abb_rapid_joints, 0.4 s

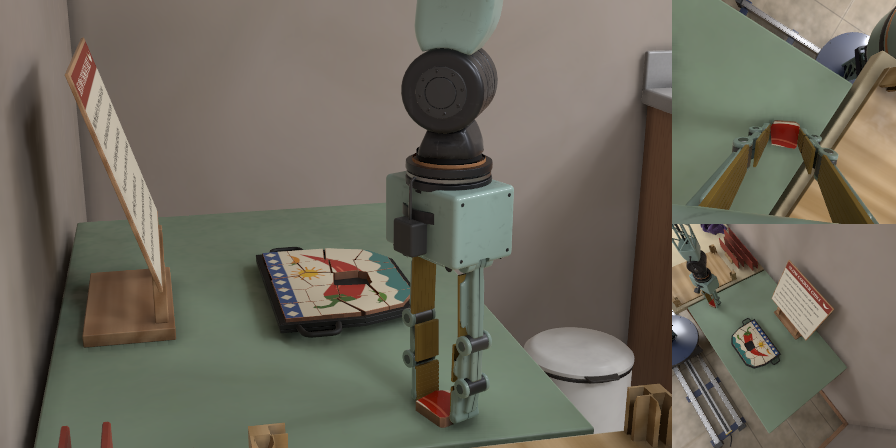R joints -21 33 142 1 6 -53, 476 170 31, 0 0 -100, -96 29 0, 55. Torso joints 83. Base. Camera -64 1015 539, 61 -74 -30, -77 -63 -1
MoveAbsJ [-20.8,32.7,141.7,0.5,5.8,-52.6], vmax, fine, tool0;
g_MoveTo 55.0;
Set_torso [82.7];
Set_base [0.0,0.0,0.0];

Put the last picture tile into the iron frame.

MoveAbsJ [-20.5,29.7,141.1,0.3,9.4,-52.2], vmax, fine, tool0;
g_MoveTo 51.7;
Set_base [-0.1,0.1,0.0];
